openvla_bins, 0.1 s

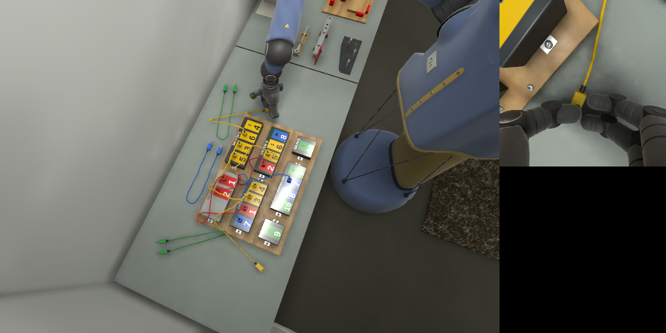R 87 -254 1291, 4 33 94, -29 -90 32, 2, tips 0 -13 153, 15 15 159, -15 8 158. Base. Camera 2005, -5 -32 -95

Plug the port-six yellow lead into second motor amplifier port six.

134 123 129 128 128 128 7 128 128 129 128 128 128 128 128 129 128 128 128
